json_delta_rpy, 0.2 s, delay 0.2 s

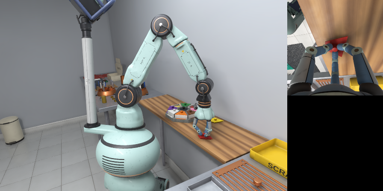R 22 -377 25, -1 0 -100, 9 -100 0, 14, tips 0 -16 146, 13 7 147, -12 7 147. Camera -854 -420 512, 88 36 -29, 36 -93 -9

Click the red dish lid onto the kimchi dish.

{"arm": {"grip": 0.00, "middle": {"middle_x": 0.6, "middle_y": -1.2, "middle_z": -0.5}}}
